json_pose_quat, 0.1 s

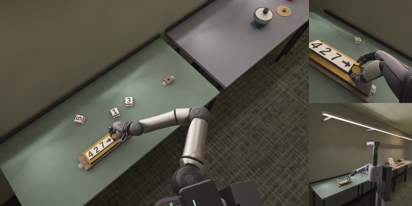R 339 -493 67, 38 22 -90, 50 -87 0, 35, tips 13 16 105, 20 62 105, 5 63 106, -8 34 55. Base. Camera 210 -45 1311, -8 -43 -90, -98 18 0
{"arm": {"position": [0.339, -0.493, 0.067], "rotation": [0.057, -0.942, -0.251, -0.217], "gripper": 0.035, "thumb": [0.013, 0.016, 0.105], "index": [0.020, 0.062, 0.105], "middle": [0.005, 0.063, 0.106], "ring": [-0.008, 0.034, 0.055]}, "base": [0.000, 0.000, 0.000]}

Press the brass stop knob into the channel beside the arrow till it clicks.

{"arm": {"position": [0.339, -0.495, 0.054], "rotation": [0.057, -0.942, -0.250, -0.217], "gripper": 0.025, "thumb": [0.013, 0.021, 0.105], "index": [0.020, 0.059, 0.105], "middle": [0.005, 0.056, 0.105]}}
